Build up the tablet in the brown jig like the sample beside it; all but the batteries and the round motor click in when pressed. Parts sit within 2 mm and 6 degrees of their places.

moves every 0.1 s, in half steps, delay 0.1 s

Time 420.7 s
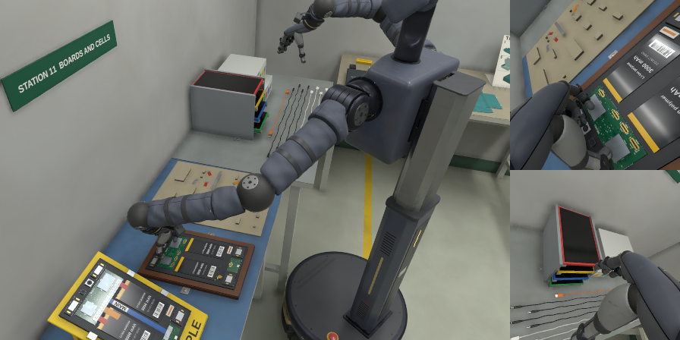C537 R536629603499600500432500574096t515488623i521606624m504606625r487607622l472604602e618592630 L441727450496599490468489406041t515493619i516417619m506456574r490460566l478461559e503651429

L498502492i498490503
L499488494i499490502
L500480498i499491500
L500466502i500497499
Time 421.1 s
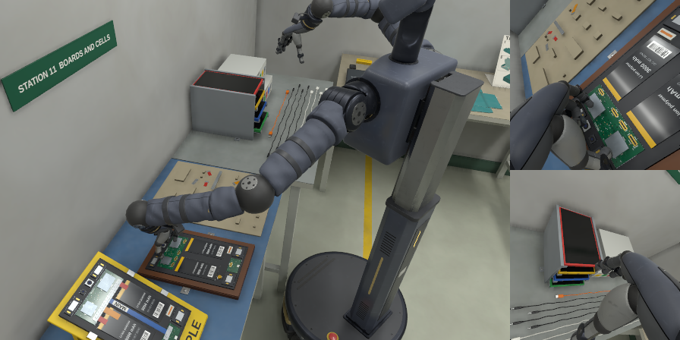C537 R534629603500600500432500573096t515488623i521606624m504606625r487607622l472604602e618592630 L441726449496599487468487406046t515493619i514408622m506456574r490460566l478461559e504648427

L500452502i501504498
L502436500i501506498
L500420498i501505499
L500408500
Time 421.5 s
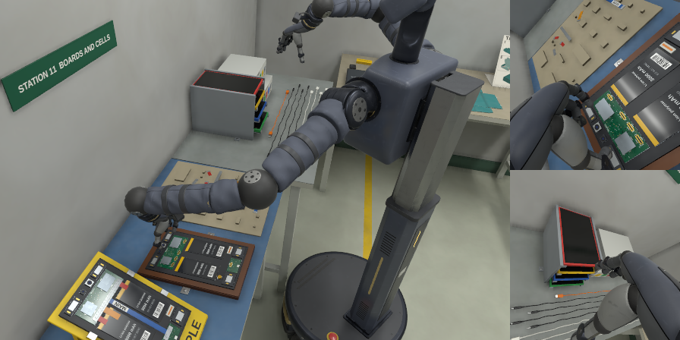C537 R535629603500600500432500574096t515488623i521606624m504606625r487607622l472604602e618592630 L441714449495599486469485406044t515493619i515412620m506456574r490460566l478461559e505642422

L502404500t499500500
L502412500t500500501
L500432500t500500501e503486493
L500460500t501500500e501490496
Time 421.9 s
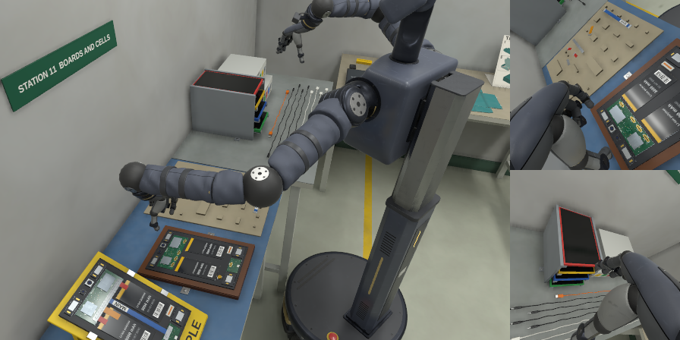C537 R535629603500600500432500574096t515488623i521606624m504606625r487607622l472604602e618592630 L441696449495599486469485406044t515493619i515413620m506456574r490460566l478461559e507635418

L500484500e503494497
hold
L500500500
hold
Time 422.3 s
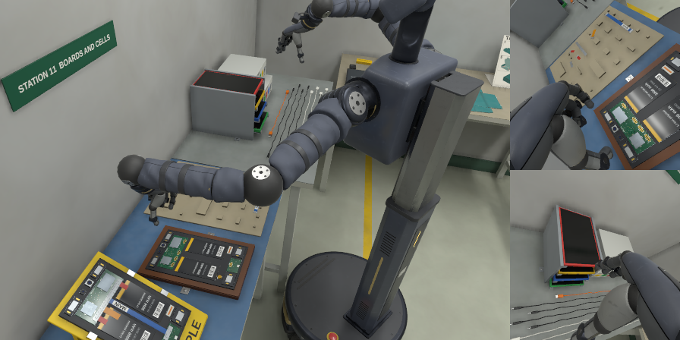C537 R534629603500600500432500574096t515488623i521606624m504606625r487607622l472604602e618592630 L441691449496599486469485406043t516493619i515413620m506456574r490460566l478461559e507634417

hold
L500504502496498501500
L503512503492494500500
L505518505487490499500e504514501
L504522509484486500500e505522503
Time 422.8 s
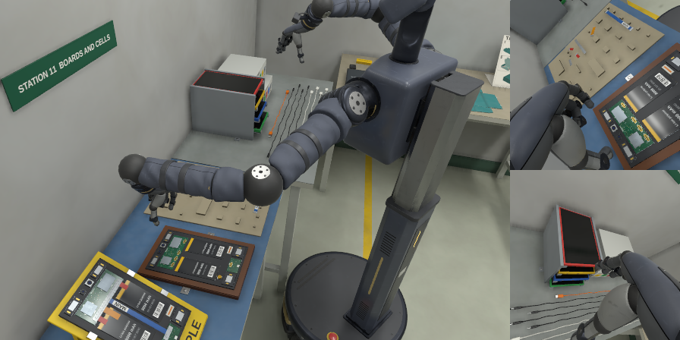C537 R534629603500600500432500573096t515488623i521606624m504606625r487607622l472604602e618592630 L441692449496598483471483406043t516493619i515413620m506456574r490460566l478461559e507634417

L503526514480480502500e505522503
L502530520477476505500e505522503
L502532526476474510500e503526505
L498530537476472514500e504532509
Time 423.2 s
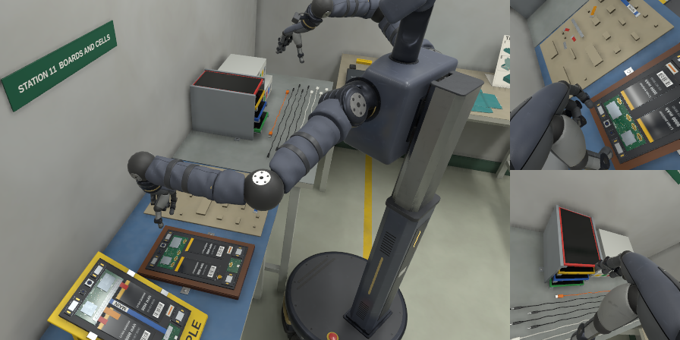C537 R534629603500600500432500574096t515488623i521606624m504606625r487607622l472604602e618592630 L442698452498595468484468407043t516493619i515413620m506456574r490460566l478461559e508638418

L495526548480470519500e503532512
L491522561485468526500e503534514
L487512577493466532500e504538516
L485502589500468537500e501538520
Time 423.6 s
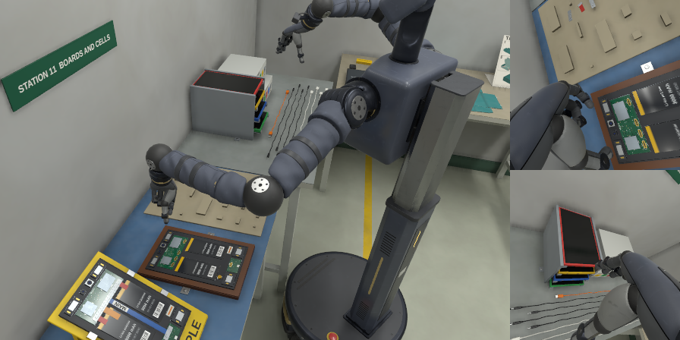C537 R534629603500600500432500574096t515488623i521606624m504606625r487607622l472604602e618591630 L441703459496589454506455411043t516493619i515413620m506456574r490460566l478461559e509645420

L487490604509470541500e499538523
L510490617518470535500e504546526
L555502627524470517500e512564534
L594510633527472502500e520576543
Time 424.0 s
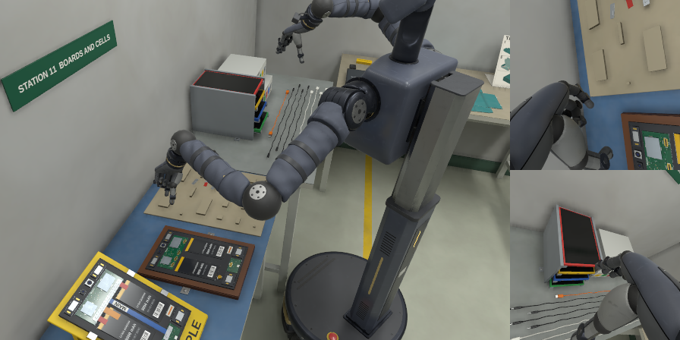C537 R534629603500600500432500574096t515488623i521606624m504606625r487607622l472604602e618592630 L439702483482588455542466416043t516493619i515413620m506456574r490460566l478461559e509654426

L610504633530472495500e522578552
L613490628531472493500e523574558
L607476617531476493500e520564561
L595468603531478493500e517554558
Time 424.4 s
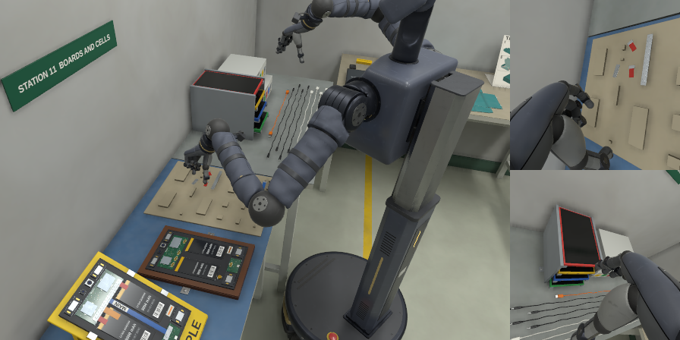C537 R535629603500600500432500574096t515488623i521606624m504606625r487607622l472604602e618591630 L461703512490595472559483421043t516493619i515413620m506456574r490460566l478461559e513670436

L583462588529480493500e514544554
L569460570525482494500e511536549
L555466553521486495500e509526541
L541474538515492495500
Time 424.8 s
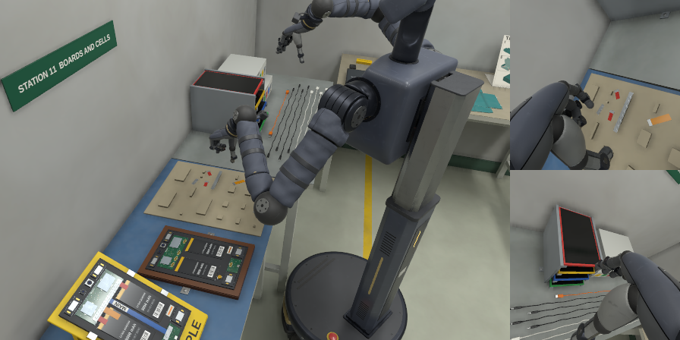C537 R535629603500600500432500574096t515488623i521606624m504606625r487607622l472604602e618592630 L480695533497600492570496429043t516493619i515413620m506456574r490460566l478461559e516680448

L527484520509496496500
L512494508
L504500501
hold
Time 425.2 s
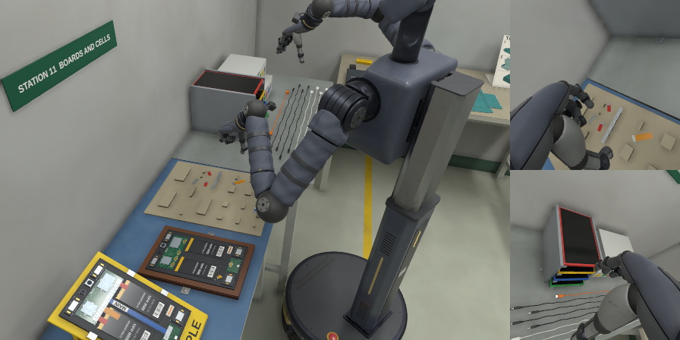C537 R535629603500600500432500574096t515488623i521606624m504606625r487607622l472604602e618592630 L487691538500600500573500432043t516493619i515413620m506456574r490460566l478461559e518683453

hold
L500520500502500498500t499497496i500506491
L500544498503500497500t500488487i501512487
L500566498505500497500t501489488i501511490
